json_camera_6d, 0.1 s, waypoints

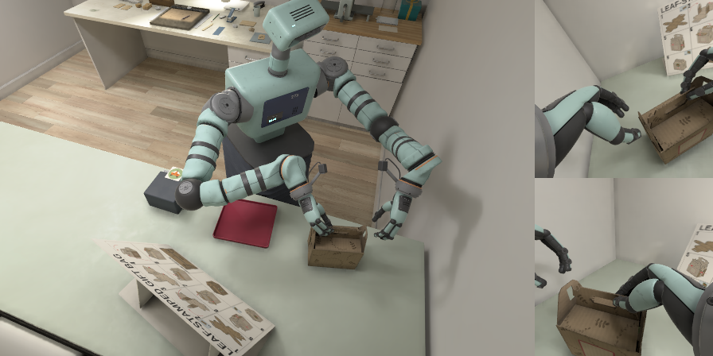R 175 140 819, 68 61 41, -17 68 -72, 0, tips 13 34 104, 16 45 105, 4 45 106. L 300 132 796, -39 58 71, 7 -76 65, 34, tips 14 -17 105, 18 -65 105, 3 -62 105. Base. Camera 872, 2 -65 -76
{"right": {"position": [0.175, 0.140, 0.819], "rotation": [0.716, -0.417, -0.560, -0.167, 0.677, -0.717], "gripper": 0.000, "thumb": [0.013, 0.034, 0.104], "index": [0.016, 0.045, 0.105], "middle": [0.004, 0.045, 0.106]}, "left": {"position": [0.300, 0.132, 0.796], "rotation": [-0.917, -0.307, -0.256, 0.071, -0.756, 0.651], "gripper": 0.034, "thumb": [0.014, -0.017, 0.105], "index": [0.018, -0.065, 0.105], "middle": [0.003, -0.062, 0.105]}, "base": [0.000, 0.000, 0.000]}

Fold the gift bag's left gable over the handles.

{"right": {"position": [0.175, 0.142, 0.821], "rotation": [0.717, -0.414, -0.561, -0.167, 0.679, -0.715], "gripper": 0.000, "thumb": [0.015, 0.055, 0.095], "index": [0.017, 0.033, 0.099], "middle": [0.004, 0.038, 0.101]}, "left": {"position": [0.297, 0.140, 0.805], "rotation": [-0.917, -0.307, -0.256, 0.072, -0.755, 0.651], "gripper": 0.033, "thumb": [0.014, -0.016, 0.105], "index": [0.018, -0.062, 0.105], "middle": [0.003, -0.062, 0.105]}, "base": [0.000, 0.000, 0.001]}
